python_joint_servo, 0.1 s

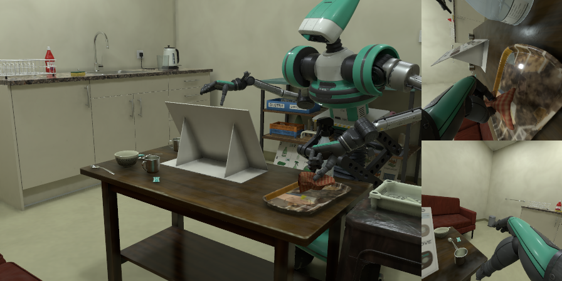R joints -33 22 65 134 67 -34 24, 397 -516 864, 71 13 -69, 61 -61 51, 96, tips 15 -12 123, 21 106 124, 4 106 125, -12 107 122, -28 104 102. L joints -11 76 5 117 97 -29 -94, 506 303 687, 64 8 -76, -9 100 3, 0, tips 9 -37 123, 17 -51 124, 6 -45 63, -10 -43 56, -22 -41 51. Torso joints 119. Base. Camera 1430 1182 1092, -50 -84 -22, -86 52 0
right.servo_j([-0.571, 0.392, 1.128, 2.347, 1.162, -0.597, 0.411])
right.gripper.move(0.096)
right.move_thumb(0.015, -0.012, 0.123)
right.move_index(0.021, 0.106, 0.124)
right.move_middle(0.004, 0.106, 0.125)
right.move_ring(-0.012, 0.107, 0.122)
right.move_little(-0.028, 0.104, 0.102)
left.servo_j([-0.189, 1.322, 0.089, 2.041, 1.700, -0.500, -1.645])
left.gripper.move(0.000)
left.move_thumb(0.009, -0.037, 0.123)
left.move_index(0.017, -0.051, 0.124)
left.move_middle(0.006, -0.045, 0.063)
left.move_ring(-0.010, -0.043, 0.056)
left.move_little(-0.022, -0.041, 0.051)
torso.move(0.119)
base.move(0.000, 0.000, 0.000)

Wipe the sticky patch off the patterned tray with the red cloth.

right.servo_j([-0.570, 0.392, 1.127, 2.347, 1.161, -0.597, 0.412])
right.move_ring(-0.013, 0.107, 0.122)
left.servo_j([-0.226, 1.353, 0.059, 2.034, 1.416, -0.340, -1.287])
left.move_thumb(0.020, -0.070, 0.107)
left.move_index(0.023, -0.022, 0.106)
left.move_middle(0.006, -0.044, 0.064)
left.move_ring(-0.011, -0.043, 0.056)
left.move_little(-0.021, -0.041, 0.051)
